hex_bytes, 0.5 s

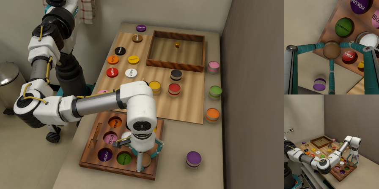R -1 816 363, 1 100 1, 18 -1 98, 52, tips 0 -32 199, 27 17 199, -29 17 199. Base. Camera 870, 0 78 63, 100 1 0

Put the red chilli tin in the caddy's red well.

800800800800800800A2A8007B780D8428218007CF817800800800800
